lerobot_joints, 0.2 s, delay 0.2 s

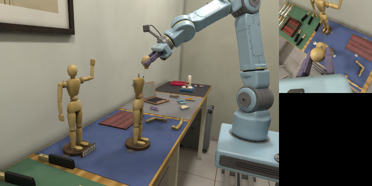R joints 45 12 88 117 -47 18 -150, 466 289 1153, 59 49 -64, 64 -77 0, 31. Torso joints 482. Base. Camera 159 1008 1223, 40 -88 -24, -91 -42 2
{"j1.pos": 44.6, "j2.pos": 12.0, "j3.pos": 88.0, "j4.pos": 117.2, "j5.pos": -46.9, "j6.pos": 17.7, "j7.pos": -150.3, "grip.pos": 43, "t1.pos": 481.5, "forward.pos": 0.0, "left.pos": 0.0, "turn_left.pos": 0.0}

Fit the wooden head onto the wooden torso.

{"j1.pos": 24.7, "j2.pos": 13.0, "j3.pos": 70.1, "j4.pos": 113.6, "j5.pos": -59.1, "j6.pos": 20.3, "j7.pos": -142.2, "grip.pos": 0, "t1.pos": 481.2, "forward.pos": 0.0, "left.pos": 0.2, "turn_left.pos": 0.0}
